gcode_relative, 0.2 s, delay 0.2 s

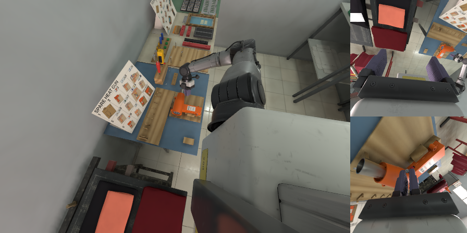R 161 -540 964, -21 47 -86, -81 41 42, 8. L 454 118 1521, 0 0 -100, 0 -100 0, 94. Base. Head -80 69. Camera 170 -55 1710, 6 -36 -93, -98 -17 0

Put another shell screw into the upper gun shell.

T1 G91 G1 X20.8 Y2.8 Z0.5 A-9.2 B7.0 C-9.1 S5.2
